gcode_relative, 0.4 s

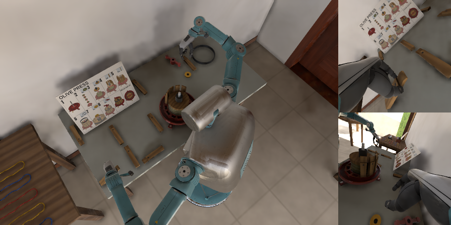R 460 -440 948, -26 22 -94, 64 77 0, 20, tips 15 22 125, 15 71 125, 6 43 74. L 497 367 813, 0 0 -100, -91 40 0, 13, tips 15 -27 124, 16 -66 126, 7 -43 67. Base. Camera 114 457 2107, 20 -39 -90, -88 -48 1

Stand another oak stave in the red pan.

T1 G91 G1 X0.0 Y0.0 Z0.0 A0.0 B0.0 C0.0 S20.2
T2 G91 G1 X10.9 Y25.2 Z27.1 A0.0 B0.0 C0.0 S0.0
